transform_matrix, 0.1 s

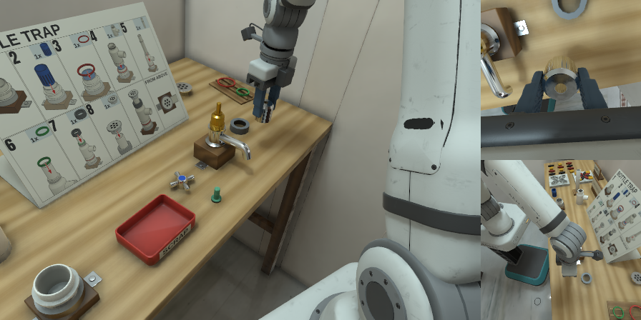R 545 -172 937, 1 0 -100, 25 -97 0, 40. Camera 51 268 1332, 59 -47 -65, -53 -84 12
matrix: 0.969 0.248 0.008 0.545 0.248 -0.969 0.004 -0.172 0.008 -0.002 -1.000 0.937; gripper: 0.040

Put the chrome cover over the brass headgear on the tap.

matrix: 0.720 0.694 0.004 0.546 0.694 -0.720 0.002 -0.162 0.004 0.002 -1.000 0.966; gripper: 0.030
